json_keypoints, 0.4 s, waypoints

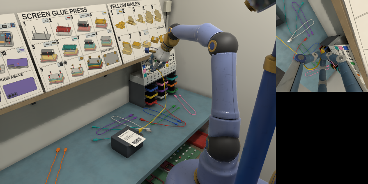R 568 -259 321, 51 -1 -86, 40 -88 25, 2, tips 0 -11 146, 4 2 142, -9 8 146. Base. Camera -129 665 759, 59 -67 -45, -75 -66 0
{"arm": {"points": [506.4, -257.3, 423.8, 563.7, -249.1, 318.0, 572.5, -268.6, 323.7], "thumb": [0.0, -10.9, 145.5], "index": [4.0, 2.3, 141.5], "middle": [-8.6, 7.9, 145.9]}, "base": [0.0, 0.0, 0.000]}

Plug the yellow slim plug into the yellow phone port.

{"arm": {"points": [494.8, -297.0, 351.1, 561.9, -289.7, 251.4, 569.3, -307.3, 257.1], "thumb": [0.0, -1.4, 140.6], "index": [-0.4, 0.4, 138.8], "middle": [3.2, -2.1, 138.0]}, "base": [0.0, 0.1, 0.000]}
